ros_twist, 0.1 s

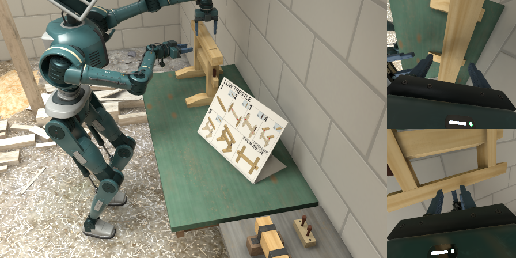R 489 286 285, 75 65 -15, -65 76 0, 41. L 572 371 335, 0 0 -100, 94 34 1, 85. Base. Camera 773 -1573 1220, -11 78 -61, 99 13 0

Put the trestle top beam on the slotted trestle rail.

right_twist: {linear: {x: 0.000, y: 0.000, z: 0.000}, angular: {x: 0.00, y: 0.00, z: 0.00}}
right_gripper: {position: 0.041}
left_twist: {linear: {x: 0.001, y: 0.007, z: 0.030}, angular: {x: 0.00, y: 0.00, z: 0.00}}
left_gripper: {position: 0.085}
cmd_vel: {linear: {x: 0.000, y: 0.000}, angular: {z: 0.00}}
